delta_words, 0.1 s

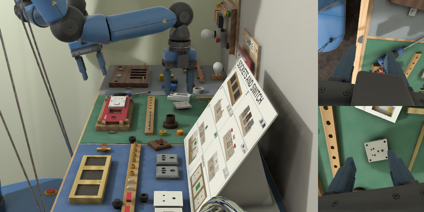R 62 448 1405, 0 100 -1, 97 1 24, 59. L -206 434 1528, 26 97 0, 97 -26 0, 54. Base. Camera 510, 0 34 94, 100 -1 0

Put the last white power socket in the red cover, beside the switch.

R right 11 up 1 away 3 ccw 1 L right 0 B500500500
